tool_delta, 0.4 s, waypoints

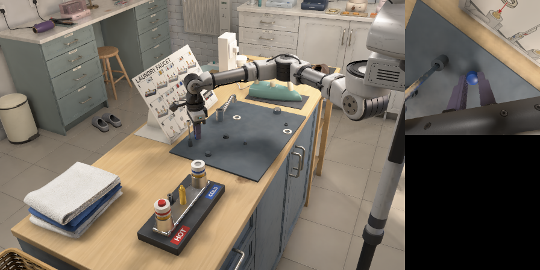R -63 809 1274, 1 100 0, -30 1 96, 19. Base. Camera 838, -3 54 84, 100 5 0

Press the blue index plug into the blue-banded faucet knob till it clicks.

R506477382500500507481 B500500500
